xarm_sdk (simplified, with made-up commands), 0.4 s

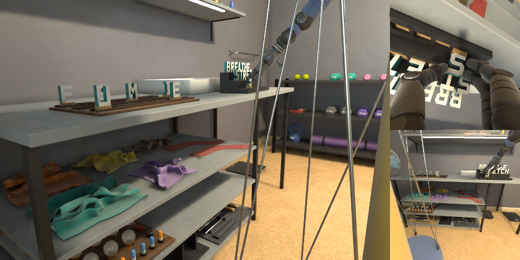R 598 -671 890, 66 16 -74, -41 90 -17, 36, tips 0 -27 176, 15 35 178, -15 28 180. Base. Camera -118 645 906, 64 -74 -21, -76 -65 -2
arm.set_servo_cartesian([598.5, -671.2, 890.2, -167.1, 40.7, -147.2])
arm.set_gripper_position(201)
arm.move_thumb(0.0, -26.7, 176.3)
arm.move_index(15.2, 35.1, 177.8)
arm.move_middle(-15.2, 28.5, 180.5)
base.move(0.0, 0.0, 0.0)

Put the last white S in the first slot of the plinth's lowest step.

arm.set_servo_cartesian([598.7, -670.6, 880.4, -167.0, 40.7, -147.2])
arm.set_gripper_position(118)
arm.move_thumb(0.0, -17.2, 173.4)
arm.move_index(15.2, 34.6, 177.7)
arm.move_middle(-15.2, 15.2, 176.9)
